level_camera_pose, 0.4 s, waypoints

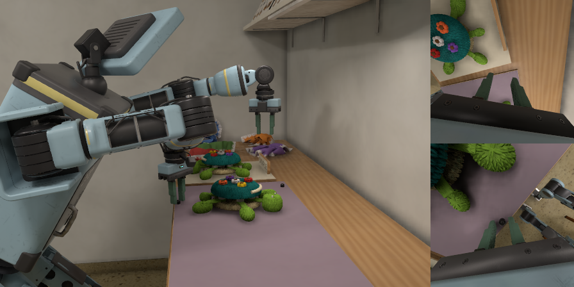R -132 411 1202, 1 100 -1, -61 0 -79, 27. L 180 249 1469, 0 100 -1, 92 0 -39, 39. Base. Camera 440, -1 19 98, 100 3 0
R467603550501600499439500421027 L545562617500600499592500461039 B500500500

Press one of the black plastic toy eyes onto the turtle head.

R467603551502600499439500421000
